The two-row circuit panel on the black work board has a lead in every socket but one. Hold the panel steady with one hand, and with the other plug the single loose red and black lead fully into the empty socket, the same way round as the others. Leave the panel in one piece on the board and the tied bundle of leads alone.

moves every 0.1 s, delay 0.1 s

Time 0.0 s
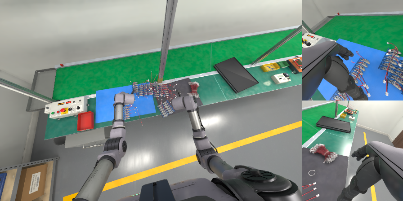C568 R570689324501595533600497504096t515488623i526605624m505606625r484606622l460602603e575650230 L449710343519596523590493457096t515512623i526395624m505394625r484394622l460398603e457638242

hold
B499501498
B495503492
B491506484
B486509475
B481512467
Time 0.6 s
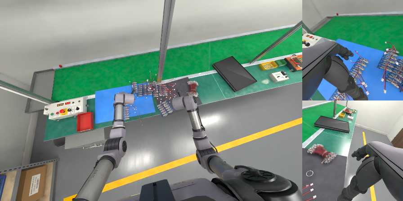C568 R570689324501594533600497504096t515488623i526605624m505606625r484606622l460602603e575650230 L449710344519596523590493457096t515512623i526395624m505394625r484394622l460398603e456638242

B477516459
B473519453
B469522445
B466524439
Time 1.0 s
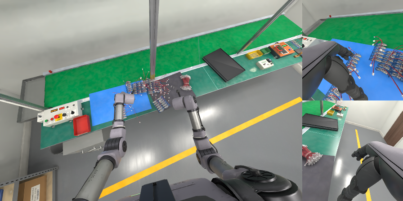C568 R570689324501595533600497504096t515488623i526605624m505606625r484606622l460602603e575650227 L449710343519596522590492457096t515512623i526395624m505394625r484394622l460398603e457638241

B463527433
B461528430
B458531423
B457532421
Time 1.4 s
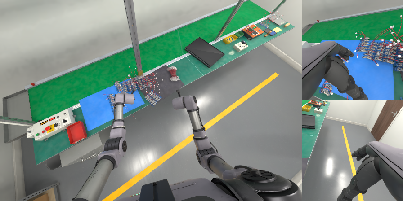C568 R570689324501594533600498504096t515488623i526605624m505606625r484606622l460602603e575650230 L449710344518596523590493457096t515512623i526395624m505394625r484394622l460398603e457638242

B455533418
B454534416
B453535414
B453535414
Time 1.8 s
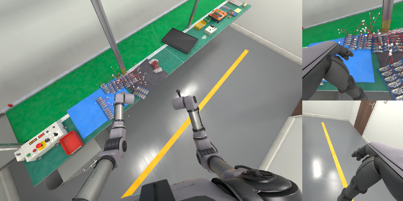C568 R570689324501595533600498504096t515488623i526605624m505606625r484606622l460602603e575650230 L449710344518596522590493457096t515512623i526395624m505394625r484394622l460398603e456638242

B454534417
B455534417
B456533419
B458531423
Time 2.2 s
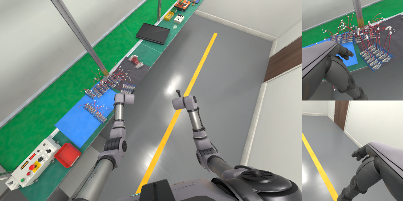C568 R570689324501594533600498504096t515488623i526605624m505606625r484606622l460602603e575650230 L449710344518596522590493457096t515512623i526395624m505394625r484394622l460398603e457638242

B460529426
B461528429
B464526436
B467524441
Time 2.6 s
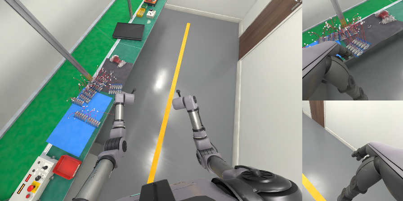C568 R570689324501595533600498504096t515488623i526605624m505606625r484606622l460602603e575650226 L449710343518596522590493457096t515512623i526395624m505394625r484394622l460398603e457638241

B471521447
B474518453
B478514462
B483511469
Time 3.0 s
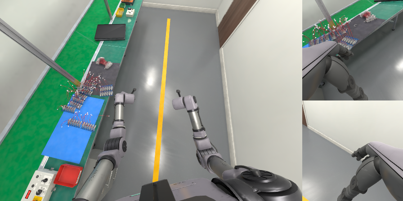C568 R570689324501595533600498504096t515488623i526605624m505606625r484606622l460602603e575650230 L449710343518596522590493457096t515512623i526395624m505394625r484394622l460398603e457638242

B487508477
B492506485
B496503494
hold
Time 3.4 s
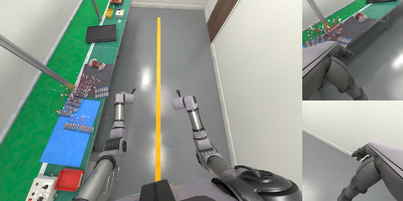C568 R570689324501594533600497504096t515488623i526605624m505606625r484606622l460602603e575650230 L449710343519596522590493457096t515512623i526395624m505394625r484394622l460398603e457638242

hold
hold
hold
hold
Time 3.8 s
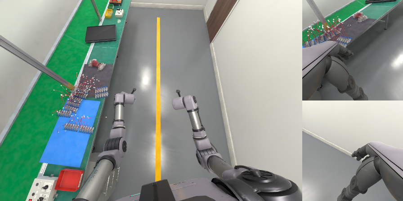C568 R570689324501594533600497504096t515488623i526605624m505606625r484606622l460602603e575650230 L449710343519596523590493457096t515512623i526395624m505394625r484394622l460398603e457638242

Rm500495500r500499500
Rm500471496r502482501l501495503
Rm500446477r504452490l507468506
Ri500499500m500447460r505438461l512441488
Rm500469455r503456449l511444462
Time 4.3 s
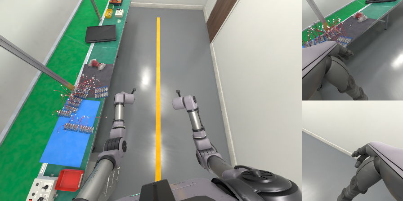C568 R570689324501594533600497504087t515488623i526605624m505575620r486584622l462592608e575650230 L449710343519596523590493457096t515512623i526395624m505394625r484394622l460398603e457638242

Rm500490471l505470452
Rr500498480
Rr500500492l500500490
Rl500500497
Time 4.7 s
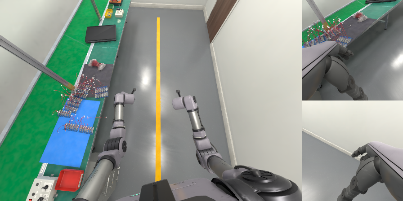C568 R570689324501594533600497504071t515488623i526604624m505544575r489540569l473537562e575650230 L449710343519596523590493457096t515512623i526395624m505394625r484394622l460398603e457638242

Lm500505500r500501500
Lm500529496r502518501l501505503
Lm500553477r504548490l507532506
Li500501500m500553460r505562461l512559488
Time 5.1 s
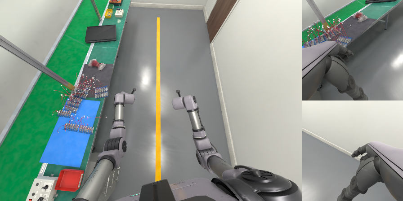C568 R570689324501594533600497504071t515488623i526604624m505544575r489540567l473537560e575650230 L449710343519596523590493457093t515512623i526395624m505413624r485405623l461401605e457638242

Lm500531455r503544449l511556462
Lm500511471r501518461l505530452
Lm500501489r500502480
Lm500501497r500500492l500500490
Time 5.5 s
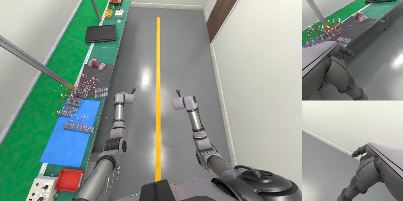C568 R570689324501594533600497504071t515488623i526604624m505544575r489540567l473537560e575650230 L449710343519596523590493457071t515512623i526396625m505456576r489460572l473463566e457638242

R500499501t500501500i499495501 L499500500t500499500i499505501l500500497
R501496510503500499500t500504501i499491501 L493501499501499502500t500496501i499509501
R502492522508500498500t500508501i499489501 L485501498503497504500t500492501i499511501
R503486535512499496500t500510501i499489499 L475502497505496507500t500490501i499511499
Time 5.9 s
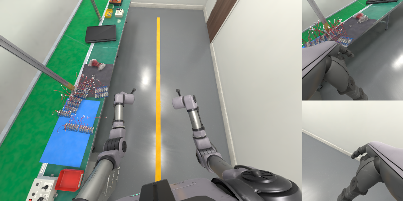C568 R571688327502593536600496504065t515490624i525597626m505544575r489540567l473537560e575650231 L447710343517596524591495458065t515510624i525403626m505457575r489460567l473463560e456639242

R503481543515498495500t500511500i499490494 L469501496506495509500t500489500i499510494
R503478547517498494500t500510497i499490490 L466500496507495510500t500490497i499510490
R502475546517498494500t500511492i499490487 L466499495507495510500t500489492i499510487
R500473545517497494500t500511488i499490490 L467498494507495510500t500489488i499510490
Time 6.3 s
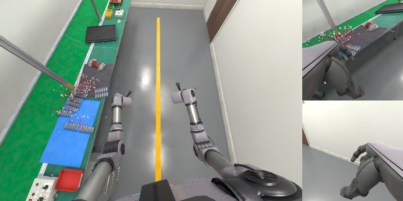C568 R572680343507585553599489505046t515503624i524584620m505544575r489540567l473537560e572649239 L435710342504595532593508464046t515497624i524416620m505457575r489460566l473463560e454641239

R498470545517496494500t500510487i499490494 L466497494508496510500t500490487i499510494
R496469543517495495500t500510491i499490498 L468495495508497510500t500490491i499510498
R495467542517494494500t500510496i499490500 L468494494508498510500t500490496i499510500
R494466540516494494500t500510499i499495500 L470492494509499510500t500490499i499505500
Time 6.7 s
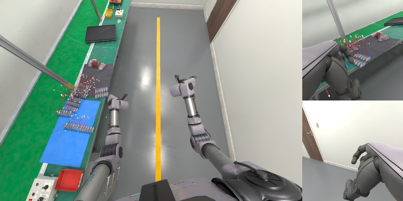C568 R572666365510567574598479507024t515518609i523570610m505544575r489540567l473537560e568647248 L419708340488589543592526472023t515482609i523431610m505457575r489460566l473463560e451643235

R491464540516493494500t500510500i499495500 L470492493509499510500t500490500i499505500
R489464537516492494500t500509500i500496500 L472490494509500510500t500491500i500504500
R487462537516491494500t500500499i499494498m500500499r500500499l500500499 L473489494509501510500t500500499i499506498m500500499r500500499l500500499
R484462535515491494500t500494500i500499500 L475488493509502510500t500506500i500501500
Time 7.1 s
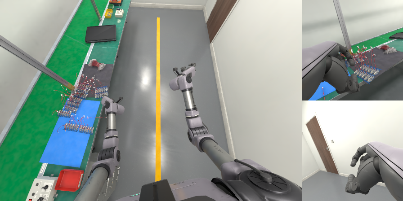C568 R568650382506548588594468511009t515530609i522563610m505544575r489540566l473537560e565643257 L406704338475580554587543476008t515470609i522437610m505457575r489460566l473463560e448645230

R482462533514490494500t500497500i500499500 L476487493509502510500t500503500i500501500
R479462531514489493500t500503500i500501501 L477486493508503510500t500497500i500499501
R477461529513488493500 L480486493508505509500m500500501
R474462527512487493500i500499499 L482486494507506509500t500498499i500502499
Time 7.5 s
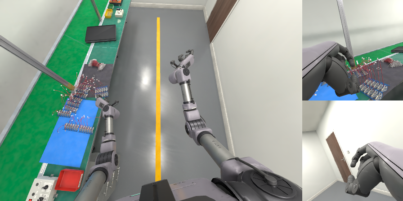C568 R560633397496529596588456517010t515528609i522561610m505544574r489540566l473537559e561638266 L396698336467569565579557479010t515472609i522439610m505457574r489460566l473463559e445646225

R472462526512486493500t501509496i499491495m500500498r500500499l500501499 L484485493507507509500t501490496i499510495m500500498r500500499l500499499
R470465523510486493500t500501500i500500499m500500501r500500501l500500501 L486484494506508508500t500499500i500499500m500499500r500500501l500500501
R467464521510485493500t500502500i500499500m500500501r500500501l500500501 L488486492506509508500t500499501i500497501r500500501l500500501
R465467519509484492500t499498502i500505503 L490486493505509508500m500500501
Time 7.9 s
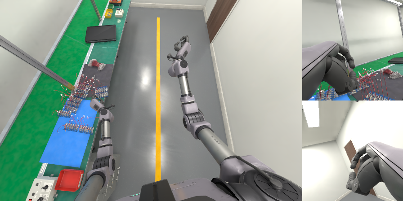C568 R547617407479515597579444526003t516533607i522558607m505544574r489540566l473538559e557633274 L389691333467559574569568476003t516467607i522442608m505456573r489460566l473462559e442648219

R464469517507484492500t500499501 L492487493504510507500
R463472514506483492500 L494487493502511506500
R462474511505483492500 L496489492501511506500
R462478509503483491500 L498490491500512506500
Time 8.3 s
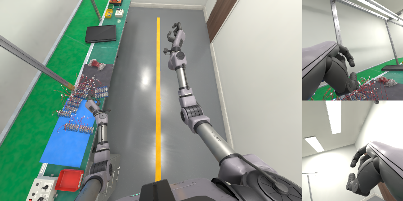C568 R531604414458509590564433537006t516532608i522561610m505544574r489540566l473537560e553626281 L387686330474553581558576469006t516468608i522439609m505456574r489460566l473463560e439649213

R463480507502483491500 L499493491498512505500
R464484505501483491500 L499494490497511504500
R462486503500483490500 L500495489495511504500
R464490501498483490500 L501496489494510504500
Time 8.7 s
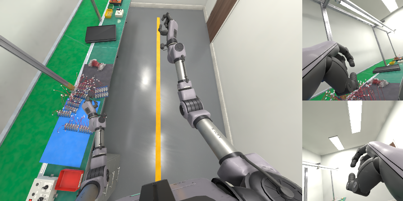C568 R514596416439514578544424548006t516532608i522561610m505544574r489540566l473537560e550618287 L387683326484554583546578458006t516468608i522439609m505456574r489460566l473463560e435649207

R465492499497484490500 L501499488492509504500
R468495497496485489500 L501500487491509503500e493499485
R470497495495485489500 L501501486490508502500e496500486
R472500494494485489500 L500502485489505502500e496499486
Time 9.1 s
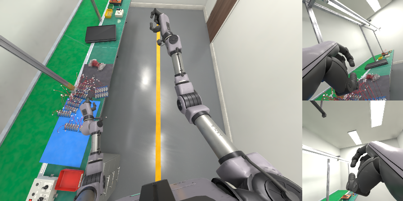C568 R499594414426527561520422559006t516532608i522561610m505544574r489540566l473537560e545611292 L387683321492564577535574443006t516468608i522439609m505456574r489460566l473463560e432649200

R474502493493486489500 L498502484488503503500e496498486
R476503491492487489500 L496501483488501504500e495498486
R478505489491487488500 L494502482488499504500
R481506488491488488500 L493501482489496504500
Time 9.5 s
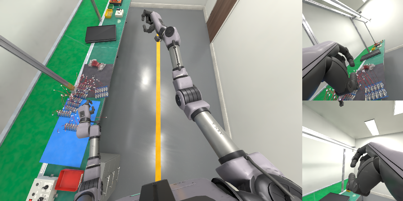C568 R488596410421545541495427569006t516532608i522561610m505544574r489540566l473537560e542604295 L386685314491576565530564429006t516468608i522439609m505456574r489460566l473463560e430648195

R483507488490489488500 L492499483490494505500
R487508487490490488500 L491498484492493506500
R490509486489490487500 L490494484493492506500
R492509484488491486500 L489492485495491506500
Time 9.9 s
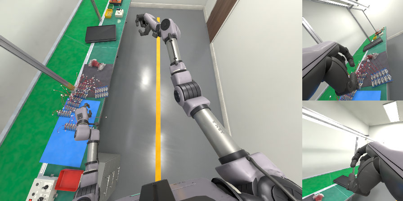C568 R481600404425563521471441575006t516532608i522561610m505544574r489540566l473537560e539597297 L382685306480583552532556423006t516468608i522439609m505456574r489460566l473463560e428648189

R494509483488492486500 L490490486496490507500
R497509484488493486500 L491488487498490508500
R500508483488494486500 L492485488500490509500
R502508483487495486500 L493483490503491509500
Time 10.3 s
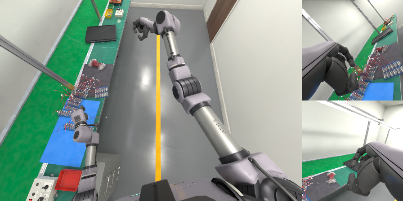C568 R480604397437577503455459579006t516532608i522561610m505544574r489540566l473537560e537590299 L378681300467583545537555425006t516468608i522439609m505456574r489460566l473463560e427647184

R504508482487496486500 L495483490504491509500
R506505482487497486500 L497482491505492509500
R508505482488498486500 L499481493506493508500
R508503484489498487500 L499483495507495507500
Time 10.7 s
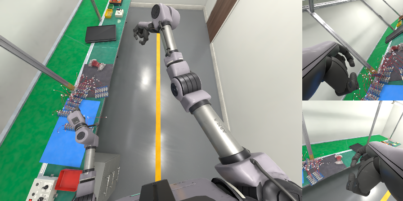C568 R482608388455588483444488582006t516532608i522561610m505544574r489540566l473537560e534585299 L375672295449574543538565434006t516468608i522439609m505456574r489460566l473463560e426646180

R508503486490499488500 L500485496506496507500
R507501489493499491500 L501489497505498505500
R505501492495500493500 L502492498504498503500
R503500495 L501495499502499502500
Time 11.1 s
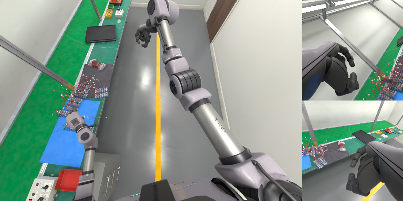C568 R486609382469591471442507581006t516532608i522561610m505544574r489540566l473537560e532581300 L375666294440565546536573442006t516468608i522439609m505456574r489460566l473463560e426645178

hold
hold
hold
hold
R500502500 L500502500
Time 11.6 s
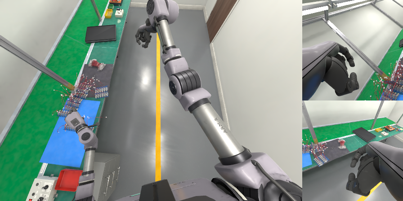C568 R487609381471591470443509582006t516532608i522561610m505544574r489540566l473537560e531581300 L375665294439564547535575443006t516468608i522439609m505456574r489460566l473463560e426645178

R500505500e500501501 L500505500e500505499
R500509500e500506501 L500509500e499510499
R500513500e500511501 L500513500e499515499
R500516500500500500500e500515501 L500516500e500518499
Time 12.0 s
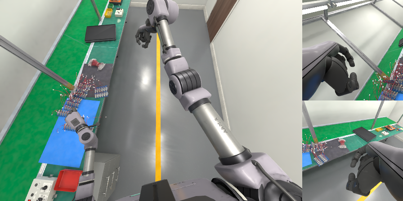C568 R487609381471591469443509581006t516532608i522561610m505544574r489540566l473537560e531579300 L375665294439564547535575443006t516468608i522439609m505456574r489460566l473463560e426644178

R500520500e500519500 L500520500e500521500
R500523500e500522500 L500523500e500521500
R500527500e500524500 L500527500e500521500
R500526500e500523500 L500526500e500521500
